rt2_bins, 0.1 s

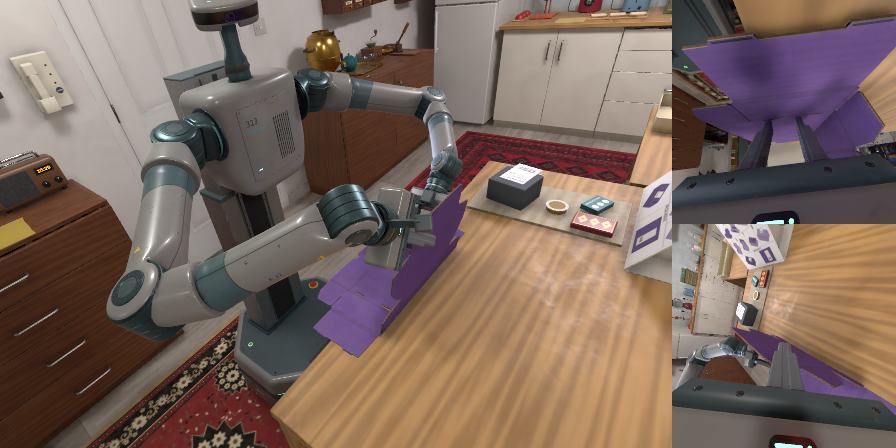R 651 -91 1037, 10 75 -66, 12 -66 -74, 0. L 509 108 819, 0 -80 -60, 100 -1 0, 42. Base. Camera 897 -593 1488, -56 59 -58, 78 61 -13

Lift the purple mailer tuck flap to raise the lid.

0 144 128 119 128 123 128 255 128 128 128 128 128 128 171 128 128 128
